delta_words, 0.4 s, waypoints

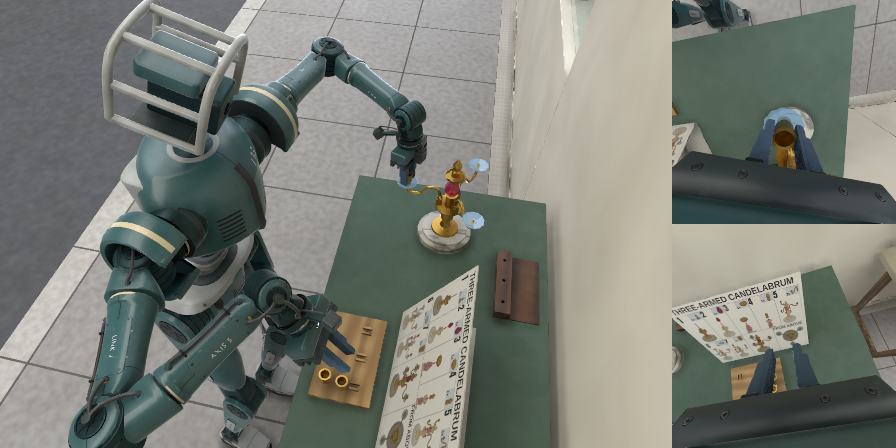R 1 880 446, 58 80 -14, -26 2 -96, 25. L 180 1043 1068, 5 100 -1, 59 -2 81, 26. Base. Camera 1254, -1 76 65, 100 2 0

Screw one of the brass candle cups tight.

R right 0 L left 1 tipnear 1 ccw 27 tipleft 1 open 11 B500500500
